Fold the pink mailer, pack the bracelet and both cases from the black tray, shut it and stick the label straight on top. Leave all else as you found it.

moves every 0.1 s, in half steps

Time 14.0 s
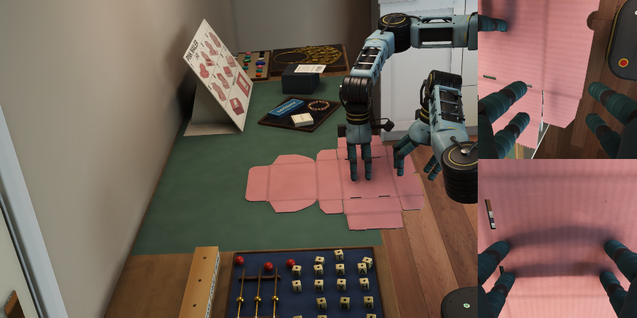C528 R559708615499600500492500400092t519446631i519554631m481554631r481445631e597640680 L587695581473596502596527500060t519538631i519462631m481462631r481539631e592655505

Rm500500499
hold
L503510511499500504500
Rr500500501 L509532531499504510500
Rm500500501 L513554538500506517500
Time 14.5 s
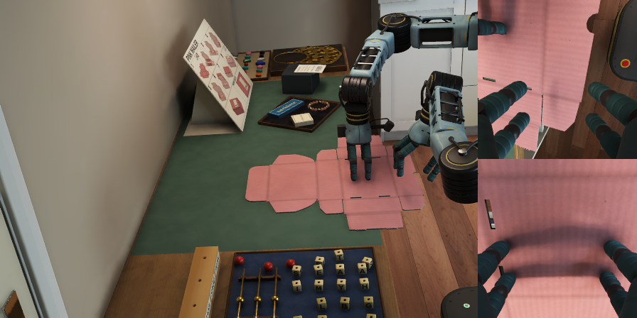C528 R559708615500600500491500400092t519445631i519554631m481554630r481446630e597640680 L587697583471596502596529499060t519538631i519462631m481462631r481539631e592656507

Rt500502501 L513572527502504521500
Rt500502500 L511570511503502520500
Rt500502500r500499500 L504556501503502517500
L496536499501500513500
L484518499501500510500
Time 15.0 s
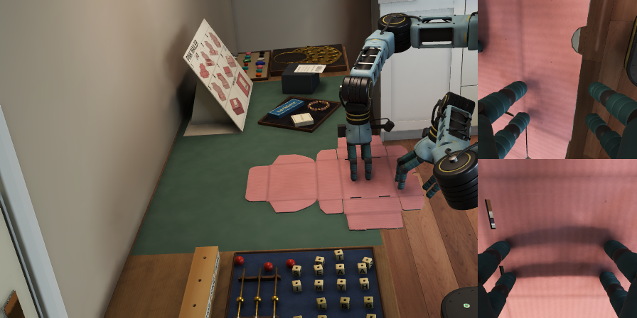C528 R559708615499600500491500400092t519446631i519554631m481554631r481446631e597640680 L589710586458591503591542498060t519538631i519462631m481462631r481539631e592663511

L477508500
L473502502
L477488503e494484497
Rt500502500 L484466501
L486450500501498499500
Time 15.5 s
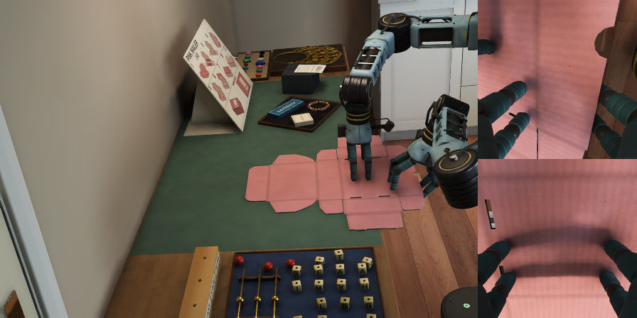C528 R559708615499600500491500400092t519446631i519554631m481554631r481446631e597640680 L584709587456590504590544498060t519539631i519462631m481462631r481539631e592661510

L479446499501496496500
L469446500503494494500r500499500
Rt500502501m500501500r500498500 L465448502t500496500i500504499m500504499r500495500
L458452503501496496500t500490499i500511498m500511498r500488499
Rt500501501 L452458503t500485499i500519497m500519497r500481498
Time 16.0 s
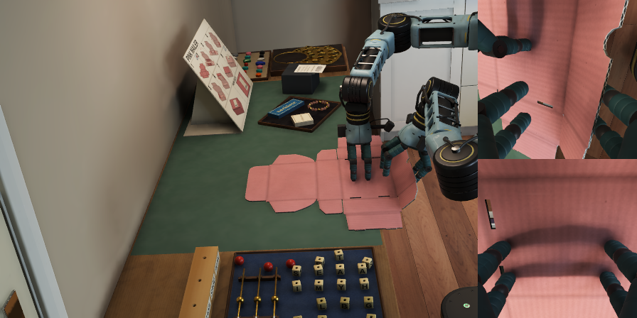C528 R559708615499600500491500400091t519446631i519554631m481554631r481446631e597640680 L579699587459591504591541501062t519542631i519464631m481464631r481538631e590656510

L445468504t500486498i500517497m500517497r500482497
L442480505t500489499i500510499m500510499r500486498
Ri500500501 L439492505t500491499
Rr500501500 L439506505t500494500i500500501m500500501r500494500
L445516504500500503500t500496500i500498501m500498501r500497500e497494503
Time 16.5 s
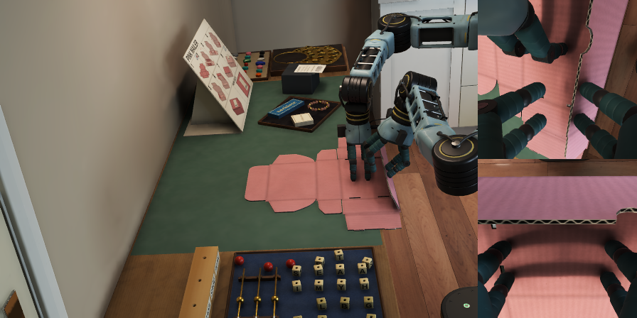C528 R559708615500600501491501400091t519447632i519555631m481554631r481445631e597639679 L567694588460592503592540501032t519529630i519481629m481481629r481525630e590654510

Rm500499500 L455522503t500498500i500496501m500496501r500499500e499498501
L469518500t500507501i500485502m500485502r500510501
Rt500499500 L482512499
Lt500505501i500488501m500488501r500509501
Ri500499501 L492514500
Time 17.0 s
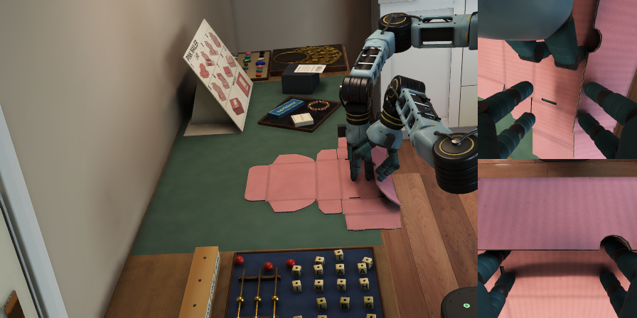C528 R559708615500600501491501400092t518447632i519555631m481554631r481446631e597640679 L561696588460592504592540501049t519534631i519468631m481468631r481531630e589653510

Lt500503501
Rt501499500 Li500498500m500498500
Rt501499499
Lr500501500
Ri500499501 L507504499i500499500m500499500
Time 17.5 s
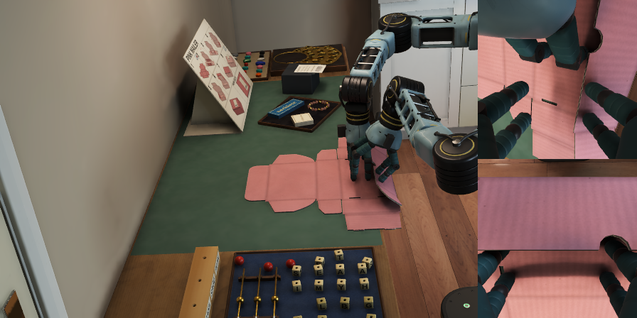C528 R559708615500600500491500400092t519446631i519555631m481554631r481445631e597640680 L560696588460592505592540501054t518534631i519464631m481464631r481536631e589653510

Rm500500501 L527490496
L549482493t500504501i500498500m500498500r500502500
Ri500498501 L569484493t500503500
Rt499499500r500501500 L573486483504518496500t500497500i500505500m500505500r500495500
Ri500498500 L565482469515554484500t500492499i500510499m500510499r500490499
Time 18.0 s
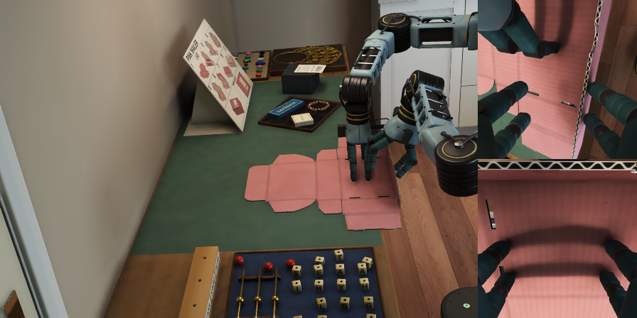C528 R559708615499600500491500400092t519446631i519555631m481554631r481446631e597640680 L572693586461592508592539496056t519536631i519465631m481465631r481535631e590653508

L555476453524584479500i500511499m500511499r500489499
Rr500501500 L549472447530602479500t500492499i500511498m500511498r500489498
Ri500497500 L545478452531604491500t500502500i500497500m500497500r500503500
Rt500500501m500501500 L538490462535602513500i500494501m500494501r500506501
L535506467538598532500
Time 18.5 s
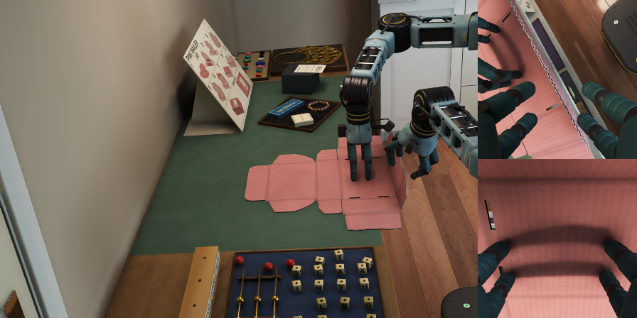C528 R559708615499600500491500400092t519445631i519554631m481554631r481446631e597640680 L583689577488587548569542441047t519532631i519469631m481469631r481531631e611651482

Ri500498501 L532516467544596544500
L530524465545596548500
L524528462545592551500
L517538466538576544500
L511550474526552531500
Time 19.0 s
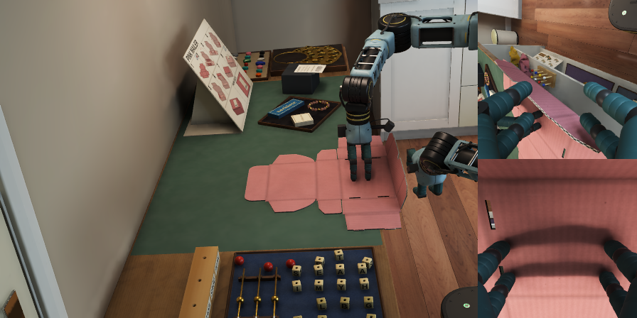C528 R559708615499600500491500400092t519445631i519554631m481553631r481446631e597640680 L589694570504564576504576435050t519533631i519467631m481467631r481533631e633646470

L499546484514530517500
Rt499501500m500502500 L480524486
L463502489503504503500
L449488492503500500500
L445486499506500500500
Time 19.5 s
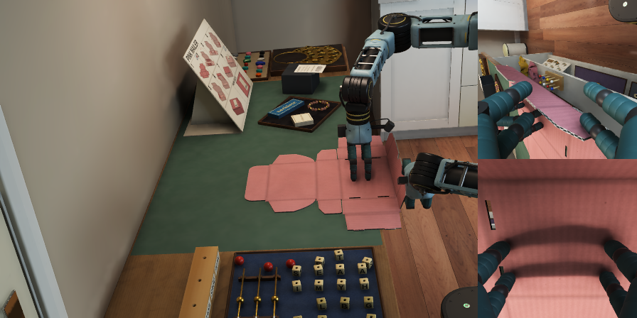C528 R559708615499600500491500400092t518446631i519554631m481554631r481446631e597640680 L582697568508560579495580440050t519533631i519467631m481467631r481533631e632648471

L445484507507500499500e462514516
L448484519508500500500e459516519
Rt500501500 L452486528508500500500
Rm500502499 L461488540510500501500
L469490548510498501500
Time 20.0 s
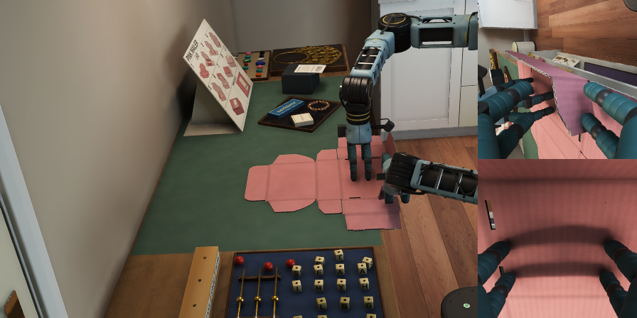C528 R559708615499600500491500400092t518446631i519554631m481554631r481446631e597640680 L572694573509554583495584446050t519533631i519467631m481467631r481533631e623653475

L468492544508498500500
L458496531
Rm500501500 L453500521503500500500
Rm500499500 L456502521503500500500
L473502530506500500500
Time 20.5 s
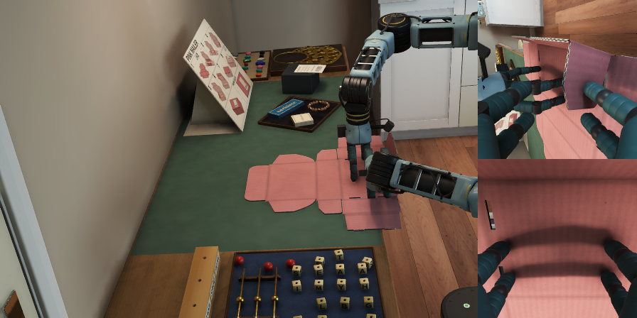C528 R559708615500600500491500400092t518446631i519554631m481555630r481446631e597640680 L563694580509551585495586449050t519534631i519467631m481467631r481533631e615658481

L492502542508498500500
L512504548508498500500
L527506547508500500500t500499501
Rm500500501r500500501 L534508539508500500500
L534508528
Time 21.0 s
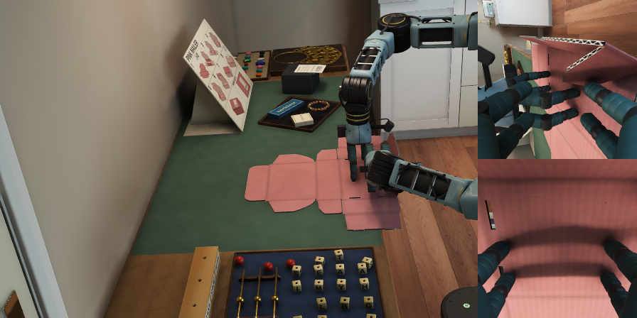C528 R559708615500600500491500400092t518446631i519554631m481555631r481446631e597640680 L566695589509546588496589454050t519533631i519467631m481467631r481533631e613661484

L528506517
Rm500499500 L517504508
Rt500501500m500499500
hold
hold
Ri500498502 L486496494t500500499
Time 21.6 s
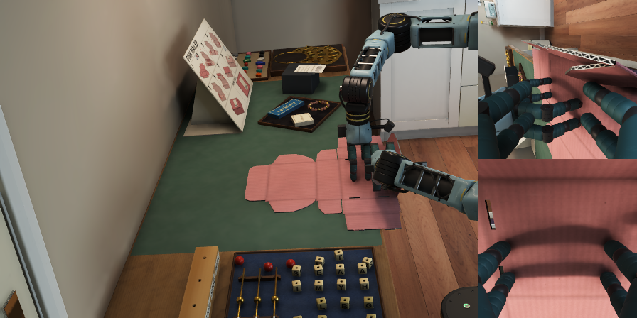C528 R559708615500600500491500400091t518446631i519554631m481554631r481446631e597639680 L569695590509545589496589455049t519533632i519467631m481467631r481533631e614662484

L472492483
L460490463
L462492445e504486490
Rt500499500i500498501r500500499 L474496429
L486498424
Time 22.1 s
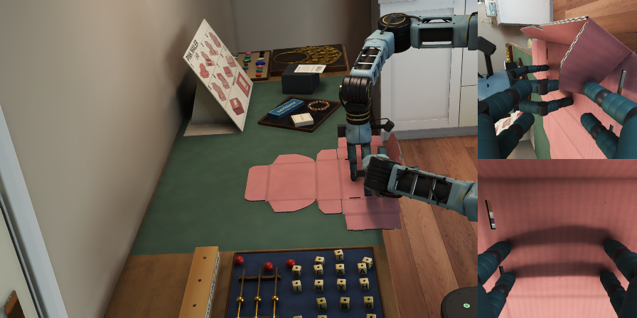C528 R559708615500600500491500400091t518446631i519554632m481554631r481446631e597640680 L562694582509545589496589455049t519533631i519467631m481467631r481533631e614660482

L471500429
R503514503 L443498438
R503506503 L419496448499496501500
R503496503 L412496452496490504500
R508486503 L411498459493480510500
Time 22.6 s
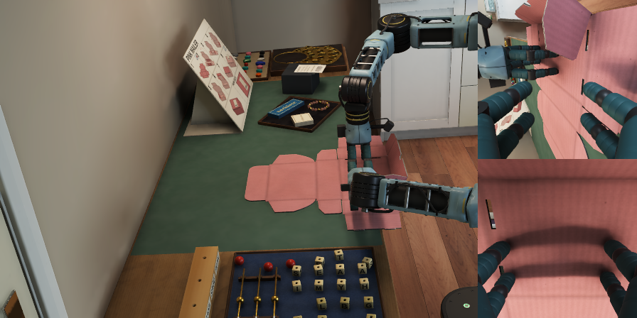C528 R559708615500600500491500400092t518446631i519554632m481554631r481446631e597640680 L550694568507545589496589455049t519533631i519467631m481467631r481533631e613660483

R514478503i500498500 L412502464489474514500e484492510
R525480503i500500499 L421508472487472516500e484492510
R534490503501502501500i500501499 L431514479489474514500e486496511
R533508504 L449522492493482510500e486506514
R524520501 L466526500e483508517
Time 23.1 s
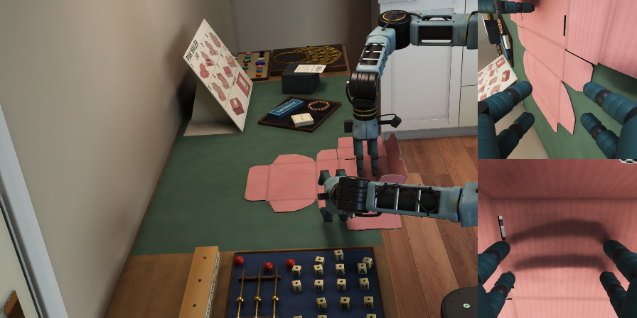C528 R564705615499600502491502400091t518446631i519553631m481554631r481446631e598638682 L532696561487551585497585448049t519533631i519467631m481467631r481533631e610659485

R513526501 L483520503e490508513
R507524501
R504518501
R503516503501500499500i500501500
L500500503500498500500
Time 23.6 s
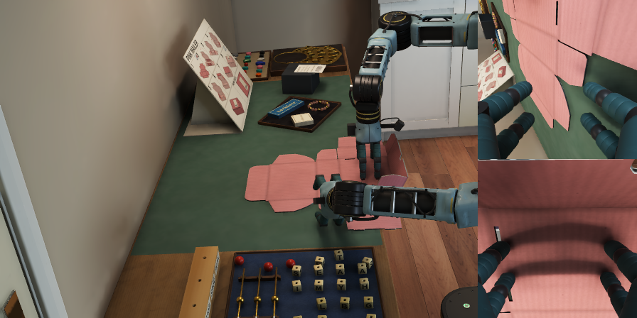C528 R565708615499600500490500400092t518446631i519554631m481555631r481446631e599639683 L530698562485551584497585448049t519533631i519467631m481467631r481533631e609660487

Rr500500501
hold
Rt500501500m500499501
R504514501504500504500i500501501
R506512500506500511500 L500500500
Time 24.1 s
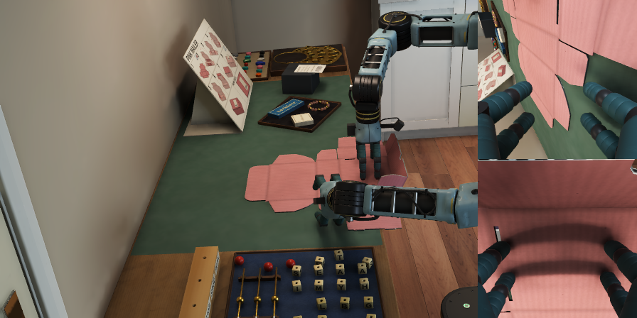C528 R565708615499600500490500400092t518446631i519554631m481554631r481446631e599639683 L530698562484551584497585448049t519533631i519467631m481467631r481533631e609660487

R506510500506500520500
R507510501506500525500 L501500501
R507508501507500530500 L500506506
R507508501507500532500 L497510514
R506508500507500530500 L499510527
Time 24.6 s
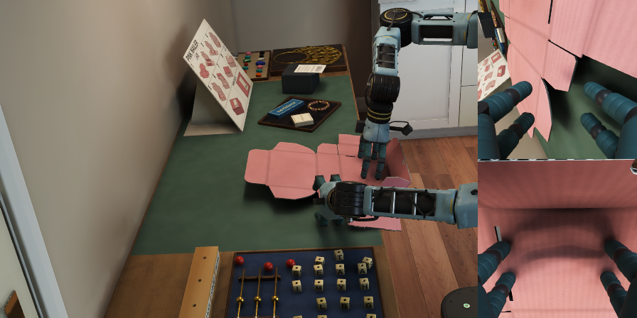C528 R566707615479598502490500400092t518446631i519554631m481555631r481446631e600638685 L530699563485551584497585448049t519533631i519467631m481467631r481533631e608661487

R506506500506500523500e497492494 L499508538
R503506500506500514500m500498500 L502504547
L503496548
L507482538499500501500
Rr500500499 L510466521
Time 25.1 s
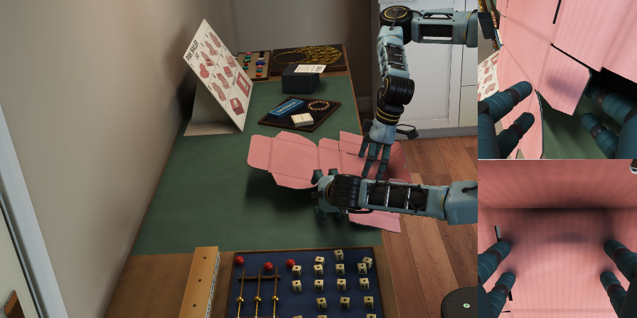C528 R566707615468595503490500400091t518446631i519554631m481554631r481446631e600636685 L530700571485551584497585448049t519533631i519467631m481467631r481533631e606662490

R499506501503502494500 L513458510494502500500
R497508503501502487500 L513456510490504499500
R496508501501502479500 L509464523482508496500
R494510503501500473500 L504474535473510496500
R493512501501500467500 L499484550467510493500t500499501
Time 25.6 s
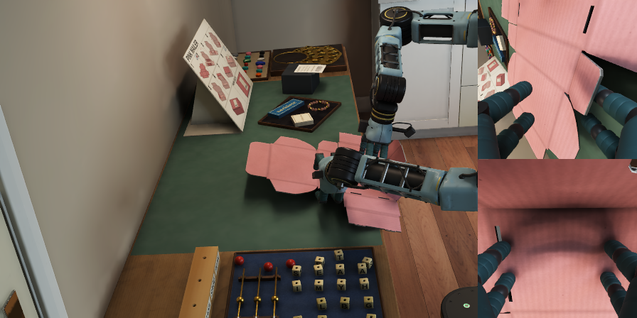C528 R566707615478598502490500400092t518446631i519554631m481554631r481446631e600637685 L532692575488560579496579439051t519534631i519467631m481467631r481533631e603657491

R493514501501500467500m500498501 L495496559465510493500
R496514501501502470500r500500501 L493506566466508492500
R497516503501502476500 L495514568467508493500e444470574
R499514501504502484500t500499500e491506483 L499518564469504497500t500497500e454474570
L503522559469502500500t500497499e464474562
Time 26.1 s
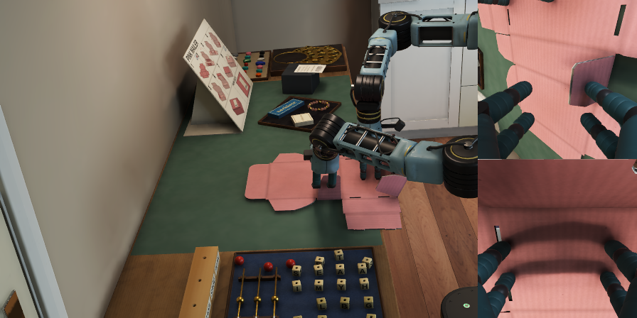C528 R565708615499600500491500400092t518446631i519554631m481554631r481446631e599639683 L531694589497579562495562421051t519534632i519467631m481467631r481533631e591651505

R501514501 L504524552473500502500t500497499e473484555
L506530542479500502500
L504526530
L503522520
Rm500497500
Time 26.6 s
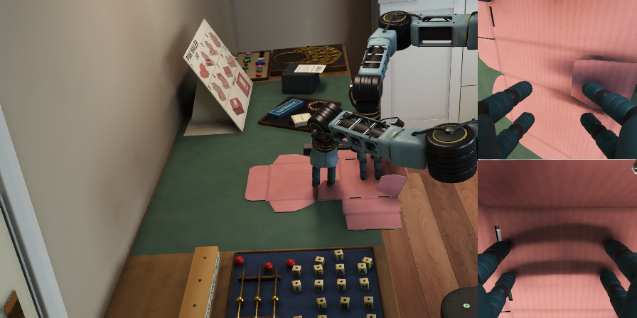C528 R565708615499600500490500400092t518446631i519554631m481555631r481446631e598639682 L532699597496586550494550414048t519532631i519467631m481467631r481533631e587649514

hold
Rm500497501
Rt500500501
Lt500501500
Ri500499500 L501498499
L501490490
Rt500501500i500495501m500495501r500504501 L503478477
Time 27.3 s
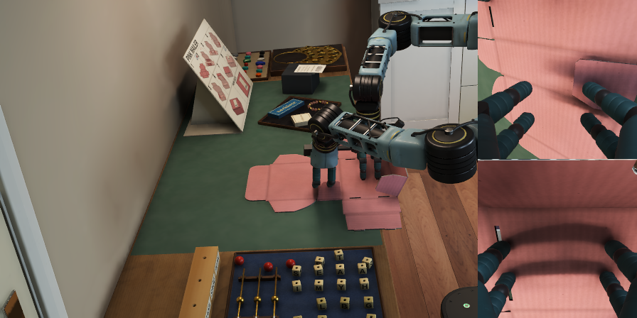C528 R565708615499600500490500400093t518446632i519555631m481554631r481446631e598639683 L532699597496586550494550414049t519532631i519467631m481467631r481533631e587649514

Rt500505500i500490501m500490501r500510501 L501470459
Rt500509501i500484502m500484502r500516502 L497470443t500501501
Ri500485502m500485501r500515501 L494482432
R501512504t500510501i500481502m500481501r500518501 L494492432t500501500
R501492507503502497500t500521500i500466499m500466498r500533498 L498472451
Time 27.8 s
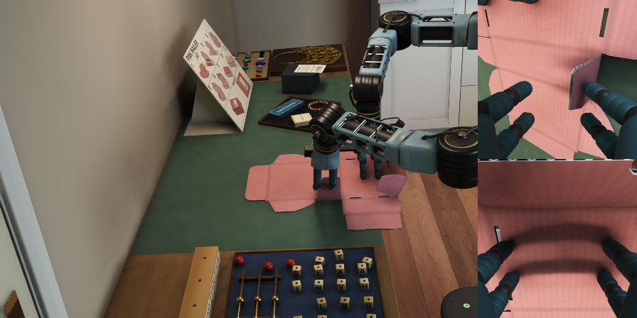C528 R565707615499600500490500400087t518449632i519552631m481550631r481451632e598639682 L532695585496586550494550414050t519533632i519467631m481467631r481533631e590648506

R501470513501508499500t500532497i500449491m500452491r500547491 L507446476494500497500t500502500i500498500m500498500r500502500
R496452530493528499500t500532493i500451485m500455485r500544485 L534438506472504494500e486450520
R495442545486554500500t500500499i500507499m500509500r500491500 L567450529448510493500t500501500i500498500m500498500e471434550
R492446562476578499500i500523505 L591472548436510496500e468436569
R492460559476576499500 L584492546446506497500e473454567
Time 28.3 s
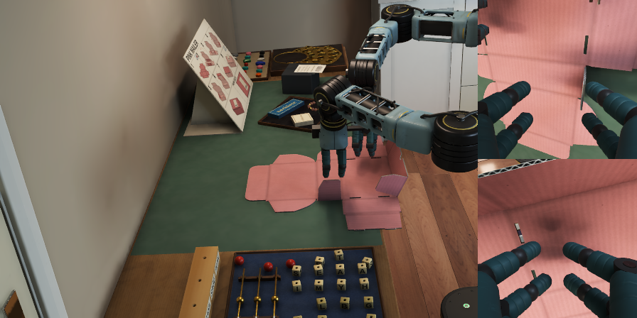C528 R564699622499600493463493407031t518472630i519520629m481521629r481480629e603636691 L540685585500596529492529405053t519535631i519466631m481466631r481535631e588638510

R493476538484550499500 L552500529e483476545
L523502511487502499500e493494521
Ri500502500
hold
hold
